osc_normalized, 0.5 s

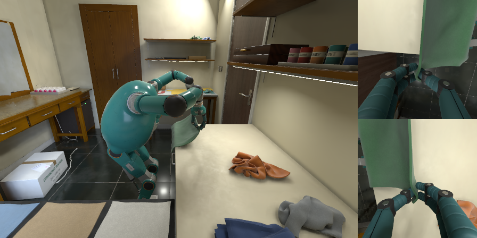R 432 -198 938, 16 8 -98, 99 0 16, 0, tips 0 -11 147, 12 5 147, -12 5 147. L 433 199 938, 17 -8 -98, -99 0 -17, 0, tips 0 6 147, 12 -7 148, -12 -4 147. Base. Camera 262 -1129 1347, 4 93 -36, 100 -3 1

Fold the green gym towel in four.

[0.174, -0.001, -0.086, 0.001, 0.014, 0.000, 1.00, 0.000, 0.000, 0.000, 0.000, 0.000, 0.000, 0.000, 0.000, 0.000, 0.180, 0.003, -0.086, 0.000, 0.020, 0.000, 1.00, 0.000, 0.000, 0.000, 0.000, 0.000, 0.000, 0.000, 0.000, 0.000, 0.002, 0.000, 0.000]
